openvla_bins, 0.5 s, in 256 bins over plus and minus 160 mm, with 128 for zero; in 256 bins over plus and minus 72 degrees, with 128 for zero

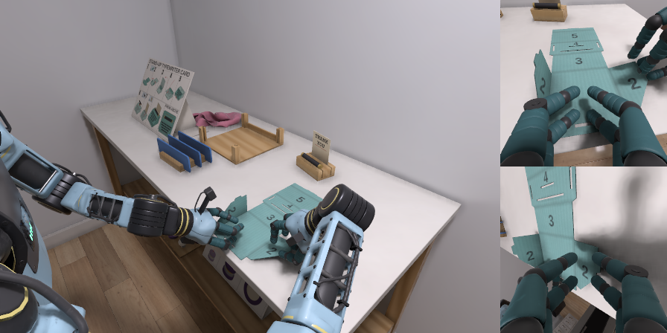R 79 173 658, -37 45 81, 52 82 -22, 18, tips 19 -16 132, 19 19 132, -19 18 132, -19 -16 131. L -42 155 709, 71 25 65, 52 43 -74, 9, tips 19 12 131, 19 -12 131, -19 -13 131, -19 12 131. Base. Camera 528, -2 -86 -52

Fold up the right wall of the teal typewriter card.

125 120 127 128 128 128 3 128 128 128 128 126 127 128 126 128 128 128 128 128 128 128 128 128 128 21 128 128 128 128 128 128 128 128 128 128 129 128 128 128 128
